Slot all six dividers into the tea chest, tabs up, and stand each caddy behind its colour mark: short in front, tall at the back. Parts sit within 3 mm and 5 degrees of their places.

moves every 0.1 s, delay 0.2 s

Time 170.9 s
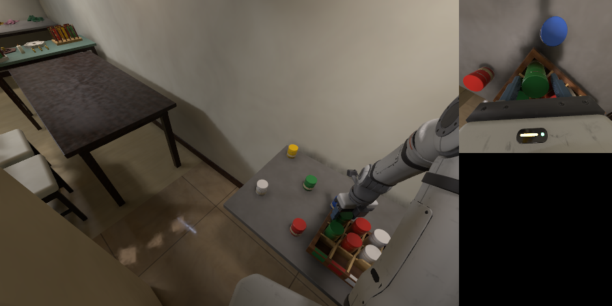C545 R605672337500600501600500504063e578535293

R468481520500511500500
R458488525500514500500
R453495529500515500500
R452499530500515500500
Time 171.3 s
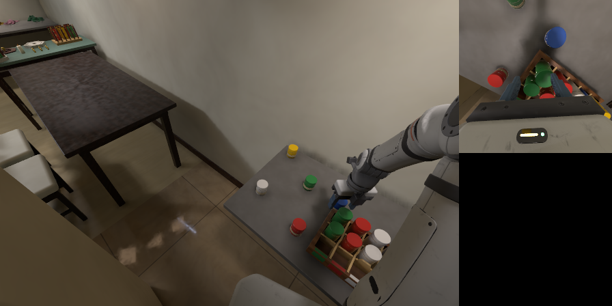C545 R597660342500600501600500495063e570530288

R453502529500516501500
R453503529501516501500
R452504529501516500500
R452506529500515500500
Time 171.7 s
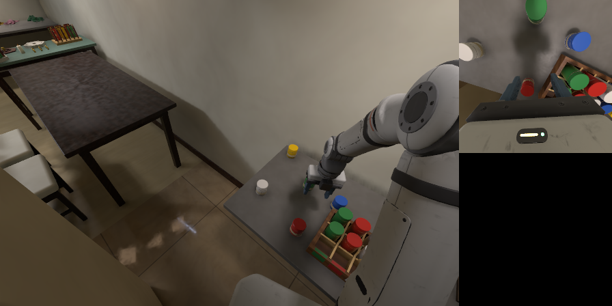C545 R577659354500600501596500473063e561531293

R453508529500515501500
R453510529501515501500
R454512528501515501500
R456516527500515501500
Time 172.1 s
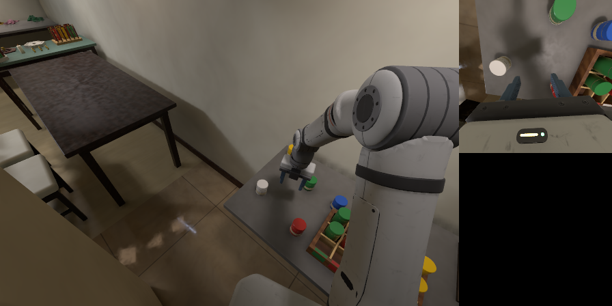C545 R557661366500600501588500452063e552535301

R465521522500512500500
R474524516501508500500
R486520508501505501500
R496514503
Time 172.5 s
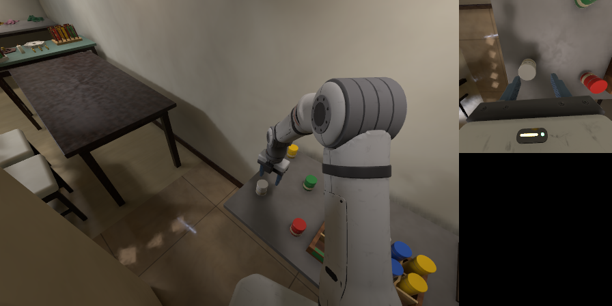C545 R539668377500600500576500435063e543543311

R500508500
R500505500
hold
hold
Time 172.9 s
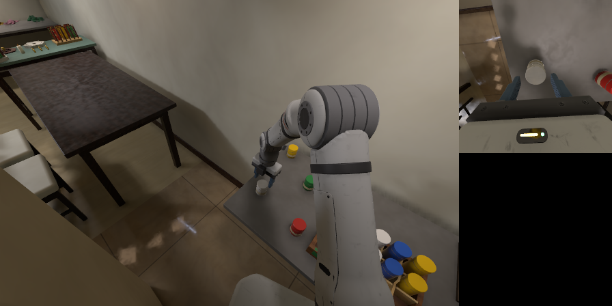C545 R535674379500600501573501432063e541547315

hold
hold
R500507499
R500514499
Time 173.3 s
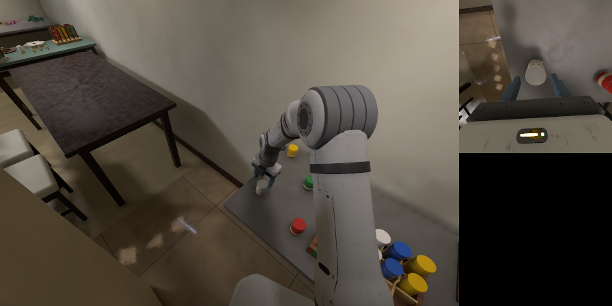C545 R535675379499600501573501432063e541548316

R500518499
R500517500500499500492
R500512500
R500506501
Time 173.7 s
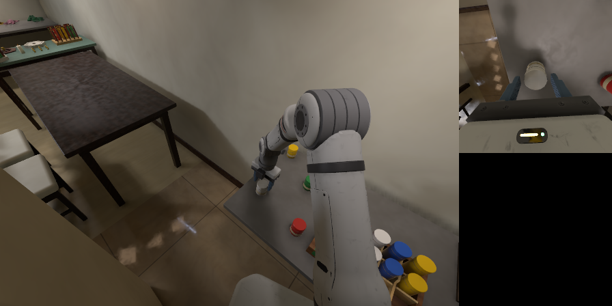C545 R535681379499600501573501432063e541550318

R500502500
hold
R500500499500500500486
hold
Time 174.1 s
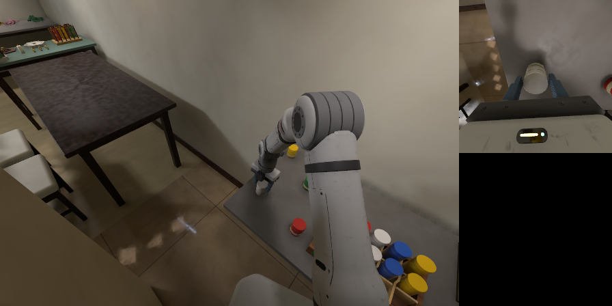C545 R535683379499600501574501432055e541552320

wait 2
R500499500500500500492
R500494500
R501487499
R505477494
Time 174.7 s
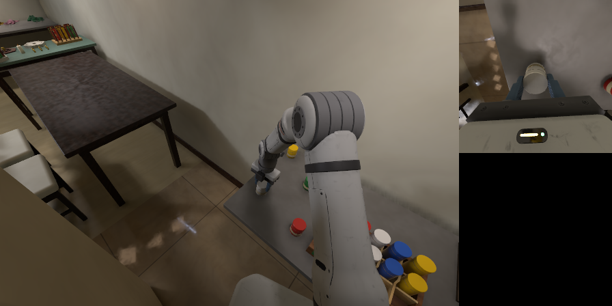C545 R535683379499600501574501432047e541552320

R511469487
R520467476
R527470467
R532474462
